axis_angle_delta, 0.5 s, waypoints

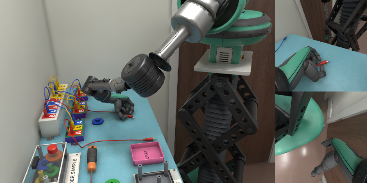R -21 -270 450, -68 -6 -73, 73 -6 -68, 96, tips 15 -12 123, 21 106 124, 4 106 125, -13 107 122, -28 104 102. L 316 203 799, -45 6 -89, 13 99 0, 8, tips 18 -30 107, 18 -63 107, 7 -43 74, -10 -40 66, -21 -39 59. Base. Camera -103 953 1319, 40 -81 -42, -90 -43 -3

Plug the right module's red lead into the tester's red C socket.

right position: 0.0 0.0 0.0; rotation: -0.94 0.33 0.09 0.6; thumb: 0.0 0.0 0.0; index: 0.0 0.0 0.0; middle: 0.0 0.0 0.0; ring: 0.0 0.0 0.0
left position: 0.0 0.0 -0.4; rotation: 0.59 -0.80 0.10 0.5; gripper: 0.2; thumb: 0.0 -0.4 0.0; index: 0.0 0.4 0.0; middle: 0.0 0.0 0.0; ring: 0.0 0.0 0.0; little: 0.0 0.0 0.0
base: 0.0 0.0 0.0
